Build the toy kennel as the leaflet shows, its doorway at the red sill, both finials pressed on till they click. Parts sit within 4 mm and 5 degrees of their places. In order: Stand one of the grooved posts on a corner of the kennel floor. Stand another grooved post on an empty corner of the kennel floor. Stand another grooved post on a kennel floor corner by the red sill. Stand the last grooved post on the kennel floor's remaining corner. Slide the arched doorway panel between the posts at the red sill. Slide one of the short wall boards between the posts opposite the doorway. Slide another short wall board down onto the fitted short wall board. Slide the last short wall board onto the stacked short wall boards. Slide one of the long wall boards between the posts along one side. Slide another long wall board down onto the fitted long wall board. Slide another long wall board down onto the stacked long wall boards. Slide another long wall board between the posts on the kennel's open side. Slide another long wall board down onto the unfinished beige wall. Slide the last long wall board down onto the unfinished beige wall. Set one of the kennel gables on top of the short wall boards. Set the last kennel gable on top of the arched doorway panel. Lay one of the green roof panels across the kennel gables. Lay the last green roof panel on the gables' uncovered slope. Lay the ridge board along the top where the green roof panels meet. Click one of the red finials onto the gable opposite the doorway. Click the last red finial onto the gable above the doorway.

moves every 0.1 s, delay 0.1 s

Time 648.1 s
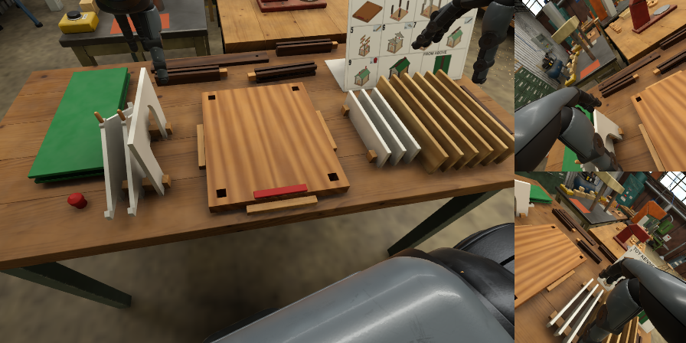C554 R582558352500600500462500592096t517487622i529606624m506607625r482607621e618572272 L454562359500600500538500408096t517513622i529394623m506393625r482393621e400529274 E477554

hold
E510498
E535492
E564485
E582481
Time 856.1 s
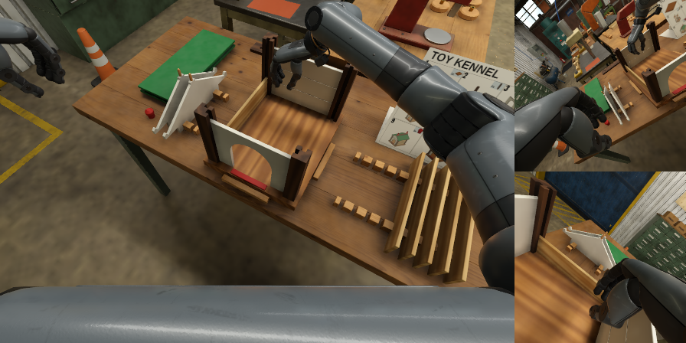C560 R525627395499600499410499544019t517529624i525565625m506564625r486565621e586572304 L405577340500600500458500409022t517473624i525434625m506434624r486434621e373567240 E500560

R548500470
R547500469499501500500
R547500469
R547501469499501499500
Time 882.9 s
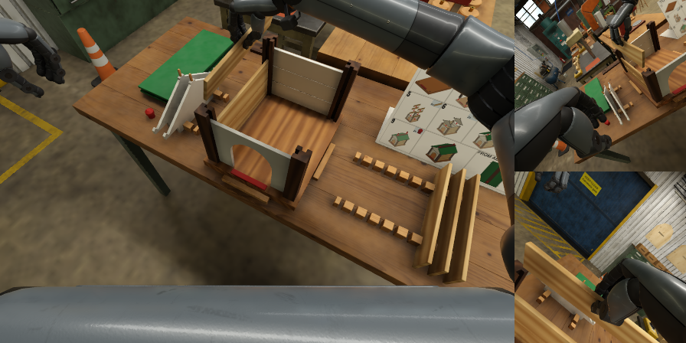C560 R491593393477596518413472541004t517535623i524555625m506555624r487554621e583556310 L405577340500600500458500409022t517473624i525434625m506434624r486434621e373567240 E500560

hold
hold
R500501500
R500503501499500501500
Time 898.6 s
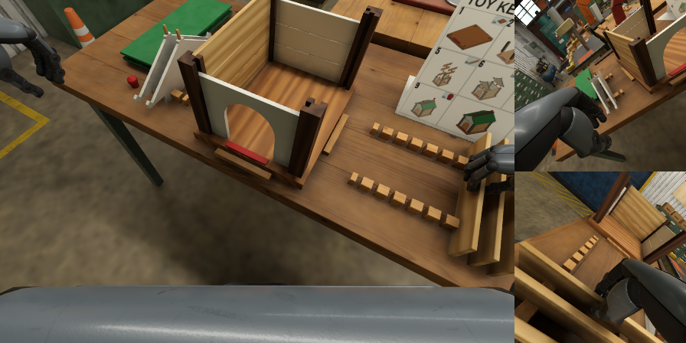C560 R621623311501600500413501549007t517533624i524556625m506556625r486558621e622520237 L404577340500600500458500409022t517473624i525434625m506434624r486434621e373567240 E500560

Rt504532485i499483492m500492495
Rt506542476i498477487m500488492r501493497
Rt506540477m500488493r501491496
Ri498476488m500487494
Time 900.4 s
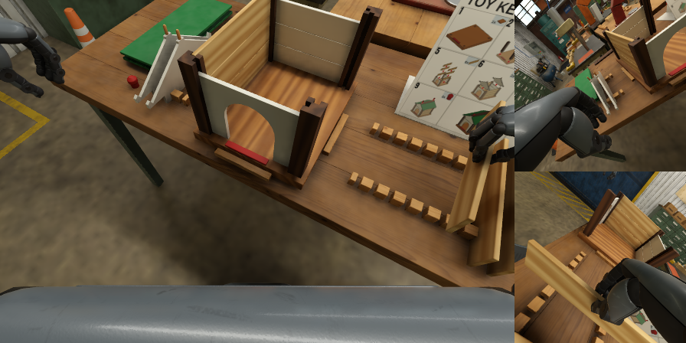C560 R607599321506600498413506548003t517536623i524556625m506555624r487554621e619514234 L404577340500600500458500409022t517473624i525434625m506434624r486434621e373567240 E500560

R460471526499499497500
R460471527499499496500
R459470527498499496500
R459470527498499497500
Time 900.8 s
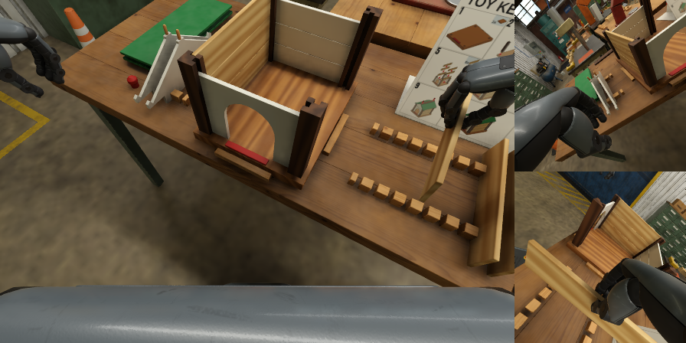C560 R590587332512599495412512546003t517536623i524556625m506555624r487554621e622520243 L404577340500600500458500409022t517473624i525434625m506434624r486434621e373567240 E500560

R459471527499500497500
R459471527499500497500e503527545
R459471527498499496500e496523552
R459471527498499496500
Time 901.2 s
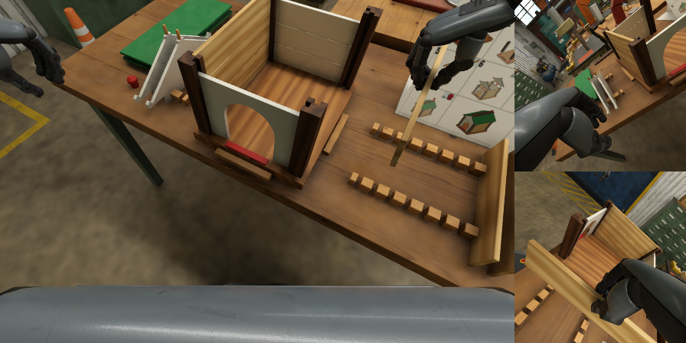C560 R572574344516598493413518545003t517536623i524556625m506555624r487554621e623531262 L404577340500600500458500409022t517473624i525434625m506434624r486434621e373567240 E500560

R459470527499499496500t506539478i498474487r501492496
R459471527499499496500
R459471526498498496500
R461474525498498497500
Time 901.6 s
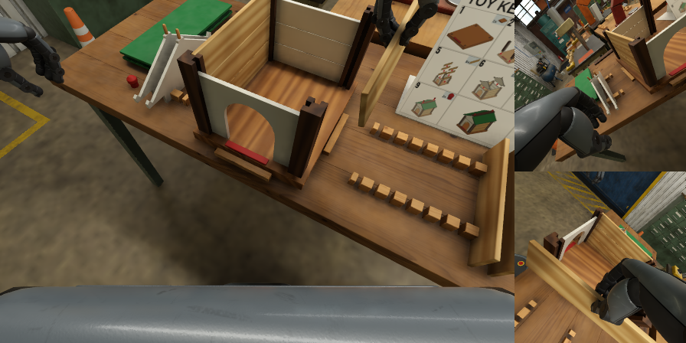C560 R555561356523597490413525543003t517536623i524556625m506555624r487553621e612535286 L404577340500600500458500409022t517473624i525434625m506434624r486434621e373567240 E500560

R463480524499499497500
R472493518
R486509508500500499500
R498514502
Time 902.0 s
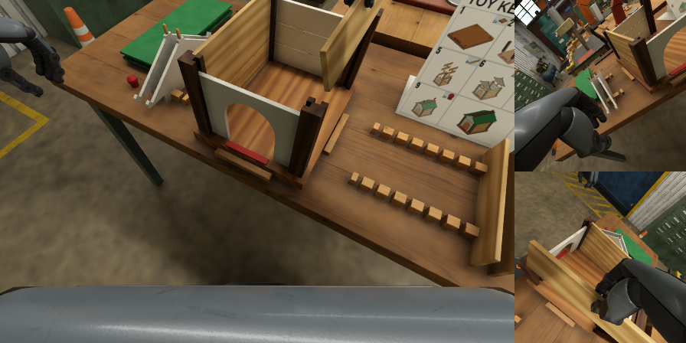C560 R541555365527596488414529542003t517536623i524556625m506555624r487553621e602534297 L405577340500600500458500409022t517473624i525434625m506434624r486434621e374567240 E500560

R502509500
hold
hold
hold
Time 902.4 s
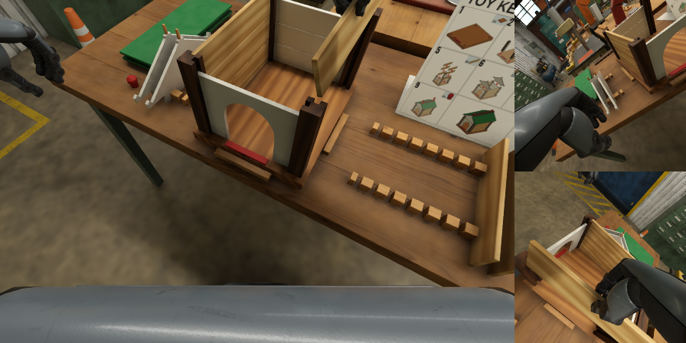C560 R541559365526596488414529542003t517536623i524556625m506555624r487553621e602535297 L404577340500600500458500409022t517473624i525434625m506434624r486434621e373567240 E500560

hold
R501501499500499501500
R501502499499498501500
R501503499498498501500
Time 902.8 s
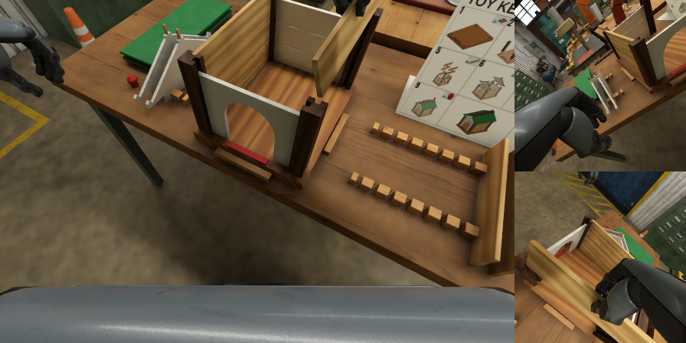C560 R541559365526596488413528541003t517536623i524556625m506555624r487553621e602536297 L404577340500600500458500409022t517473624i525434625m506434624r486434621e373567240 E500560

R500504499498499502500
R500505499
R500504499501500500500
R500503500501501499500
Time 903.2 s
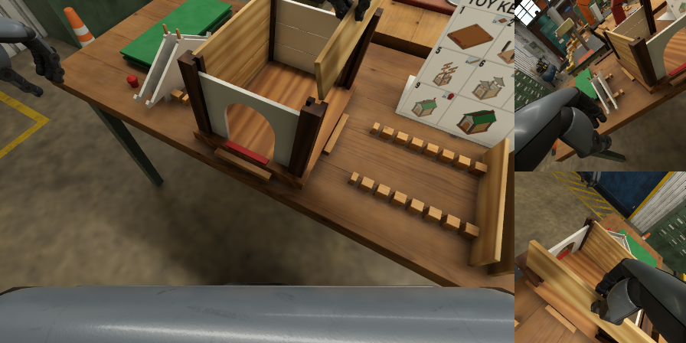C560 R541561364524596487412528539003t517536623i524556625m506555624r487553621e603537297 L404577340500600500458500409022t517473624i525434625m506434624r486434621e373567240 E500560

R499503500
R497503500500502500500e500498500
R497503499499502501500e501498499
R499502498498501501500
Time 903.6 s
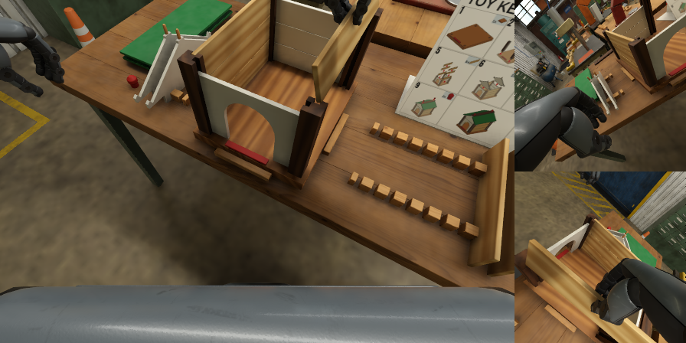C560 R540563364525596486413528541003t517536623i524556625m506555624r487553621e603537297 L404577340500600500458500409022t517473624i525434625m506434624r486434621e373567240 E500560

R500503498498500501500
R500503500498500501500
R500502501499500501500
R499501501499499501500
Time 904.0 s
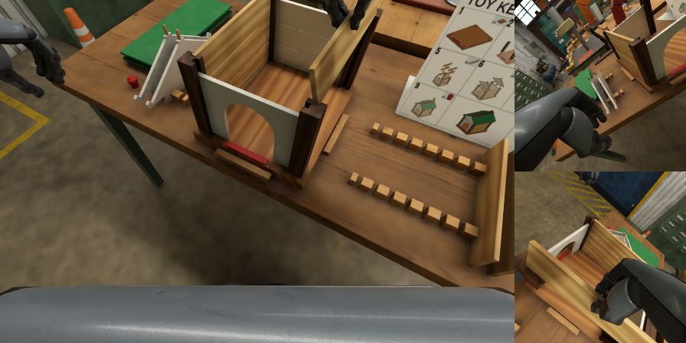C560 R540564364523596483413528540003t517536623i524556625m506555624r487553621e603538297 L404577340500600500458500409022t517473624i525434625m506434624r486434621e373567240 E500560

hold
R499500501500499501500
R500500501501498502500
R504500498504499507500
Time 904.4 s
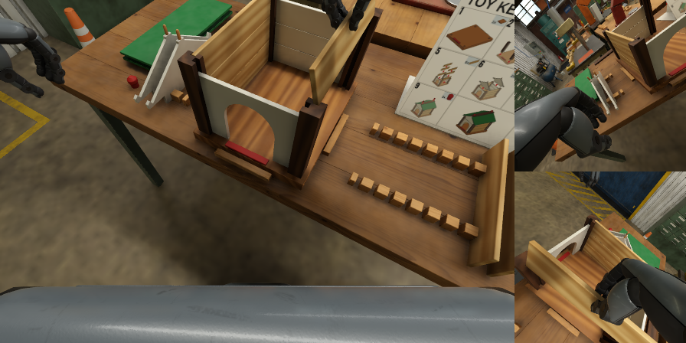C560 R540565365522596484412527539003t517536623i524556625m506555624r487553621e603538297 L404577340500600500458500409022t517473624i525434625m506434624r486434621e373567240 E500560

R508500496507500511500
R510502494508501513500t505539479i498474486m500489494
R510503495507500512500
R506503497504500507500
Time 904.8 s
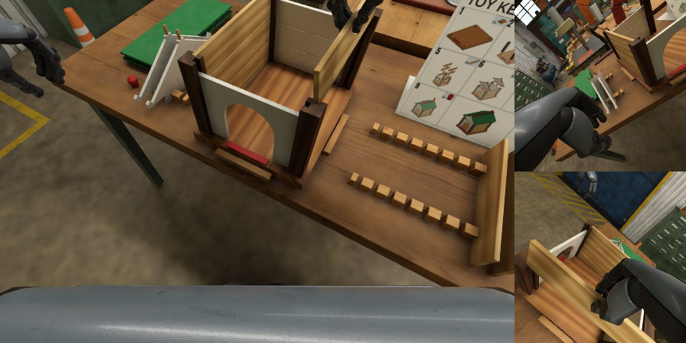C560 R542565363506600493409509540003t517536623i524556625m506555624r487553621e612541288 L404577340500600500458500409022t517473624i525434625m506434624r486434621e373567240 E500560

hold
hold
hold
hold
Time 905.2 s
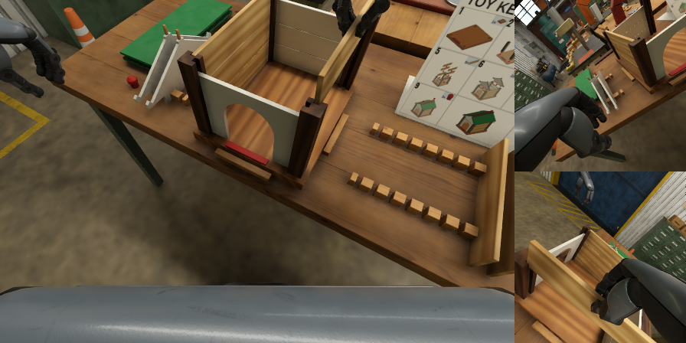C560 R543566363503600496409504540003t517536623i524556625m506555624r487553621e613541287 L405577340500600500458500409022t517473624i525434625m506434624r486434621e373567240 E500560

R502501499501500502500
R503503498502500504500
R504506498502500504500
R503509498502500504500
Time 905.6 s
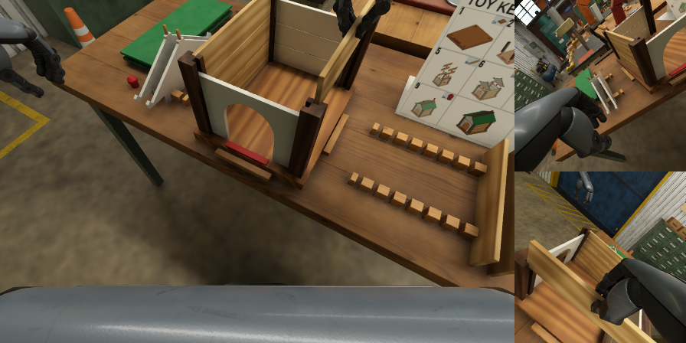C560 R544567363499600497408500540003t517536623i524556625m506555624r487553621e615542284 L404577340500600500458500409022t517473624i525434625m506434624r486434621e373567240 E500560

R502518498
R501527499
R500534500e503508495
R500537500e503509497
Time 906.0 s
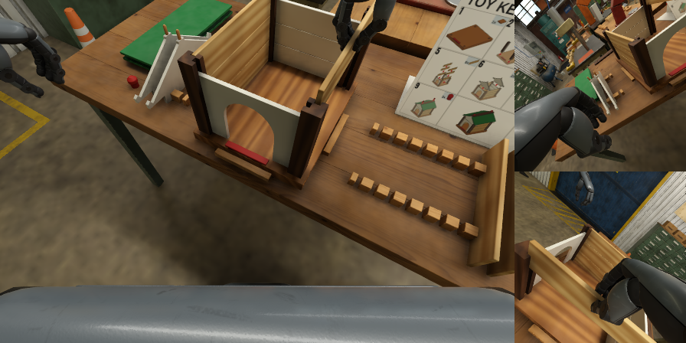C560 R544576362496600499408497540003t517536623i524556625m506555624r487553621e616546282 L404577340500600500458500409022t517473624i525434625m506434624r486434621e373567240 E500560

R501537500e503511496 L500500500
R500537500e501511498
R500538499
R500537500
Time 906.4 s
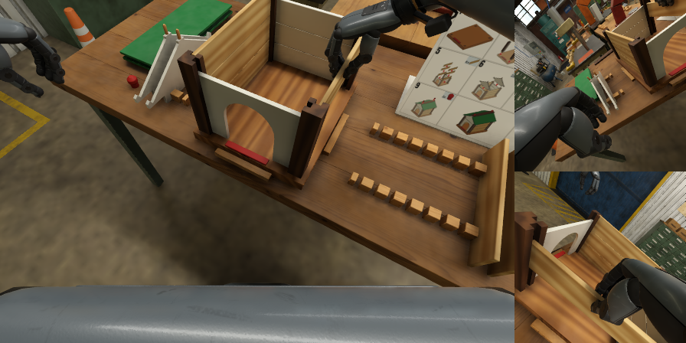C560 R544592362496600499408497540003t517536623i524556625m506555624r487553621e617551281 L404577340500600500458500409022t517473624i525434625m506434624r486434621e373567240 E500560

R500537500
R500535500
R500531499
R500525499
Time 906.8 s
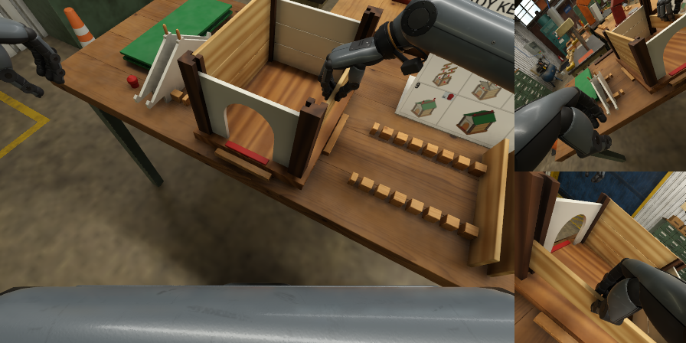C560 R544608362496600498408497540003t517536623i524556625m506555624r487553621e617557280 L404577340500600500458500409022t517473624i525434625m506434624r486434621e373567240 E500560

R501517500
R500511500
R500505500t504539479
hold
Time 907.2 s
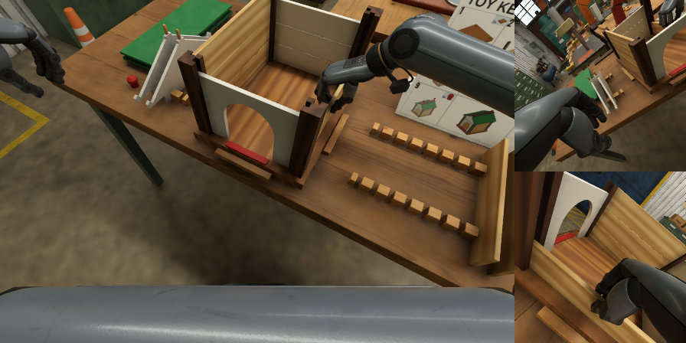C560 R544615362497600499408497540003t517536623i524556625m506555624r487553621e616559280 L404577340500600500458500409022t517473624i525434625m506434624r486434621e373567240 E500560

hold
Rt501521492i499486494m500494497r500496498
R500501500t501500500i500499500m500499500r500499500
Rt500499500i500501500m500501500r500501500
Rt500499500i500502500m500502500r500502500
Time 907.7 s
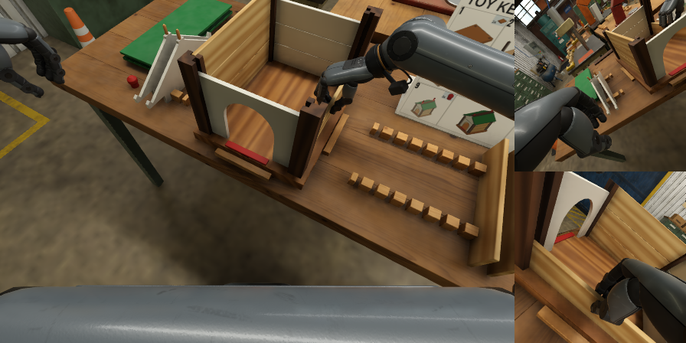C560 R544615362497600499408497540006t518534624i524557625m506555625r487554621e616559281 L404577340500600500458500409022t517473624i525434625m506434624r486434621e373567240 E500560

R501501499t500499500i500502500m500502500r500503500
Rt500498500i500502500m500503500r500503500
Rt500493500i501509500m500509500r499509500
Rt499495500i501508499r499510500
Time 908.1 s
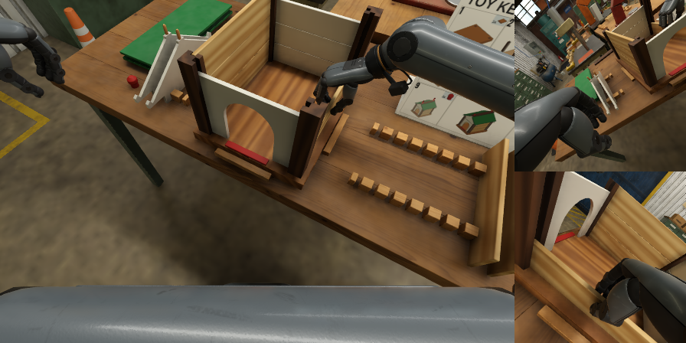C560 R545616362497600499408497540011t518532624i525560625m506559624r487557621e616559280 L404577340500600500458500409022t517473624i525434625m506434624r486434621e373567240 E500560

Ri501505499
Ri500501500
hold
hold
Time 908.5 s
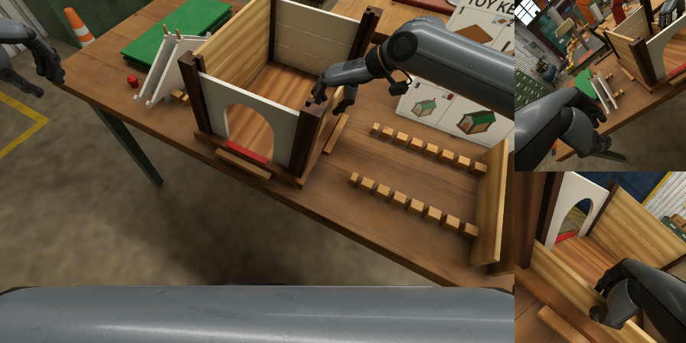C560 R545616362497600499408497540023t517527624i525567625m506566625r486566621e616559280 L404577340500600500458500409022t517473624i525434625m506434624r486434621e373567240 E500560

R500489500
R501476501e502487500
R501465501
R500461500
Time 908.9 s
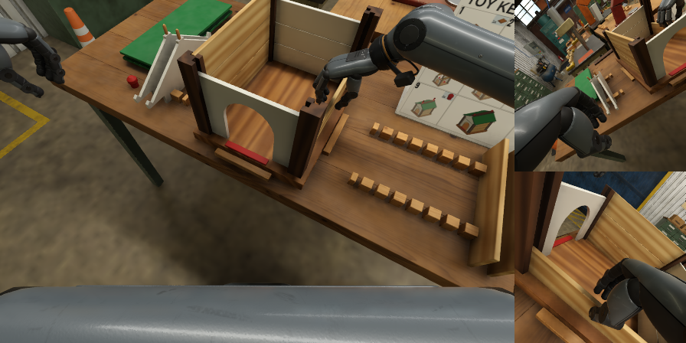C560 R545607362497600499408497540023t517527624i525566625m506566625r486566621e617555280 L404577340500600500458500409022t517473624i525434625m506434624r486434621e373567240 E500560

R500466499
R500474500
R500486500
hold
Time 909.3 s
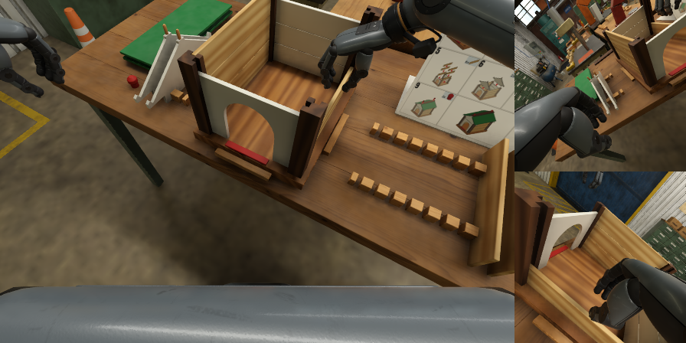C560 R545595362497600499408497540023t517527624i525566625m506566625r486566621e617551281 L404577340500600500458500409022t517473624i525434625m506434624r486434621e373567240 E500560

hold
hold
B500500495
B500500482
R501500500 L501500500 B500500463
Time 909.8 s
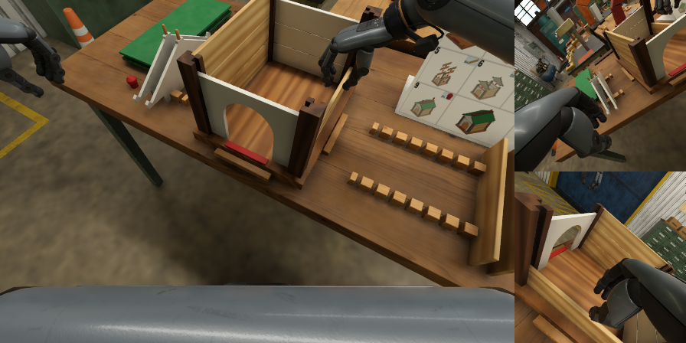C560 R545595362497600499408497540023t517527624i525566625m506566625r486566621e617551281 L405577340500600500458501409022t517473624i525434625m506434624r486434621e374567240 E500560

B500500446
R504500500 L503499501 B499500437
L503499501 B499500438
R500500499 B499500445
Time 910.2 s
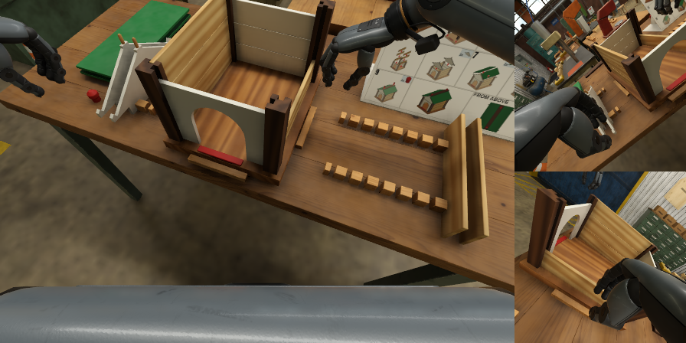C560 R545595362496600499408497540023t517527624i525566625m506566625r486566621e617551280 L405577341500600500458500409022t517473624i525434625m506434624r486434621e373567240 E500560

B500500458
B499500476
R498500500 L498501499
L497500498
